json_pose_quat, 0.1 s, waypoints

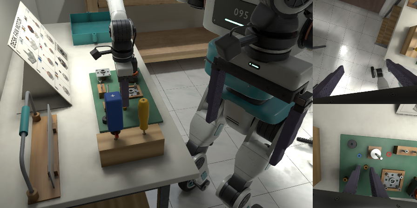R 419 -220 57, 0 0 -100, -48 -88 0, 28. L 505 270 301, 0 0 -100, 0 -100 0, 128. Base. Camera 875 441 652, -54 -59 -61, -75 66 3
{"right": {"position": [0.419, -0.220, 0.057], "rotation": [0.002, 0.969, -0.249, -0.001], "gripper": 0.028}, "left": {"position": [0.505, 0.270, 0.301], "rotation": [0.000, -1.000, 0.000, 0.000], "gripper": 0.128}, "base": [0.000, 0.000, 0.000]}

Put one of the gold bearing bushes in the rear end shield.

{"right": {"position": [0.419, -0.222, 0.048], "rotation": [0.003, 0.881, -0.473, -0.001]}, "left": {"position": [0.504, 0.270, 0.302]}}
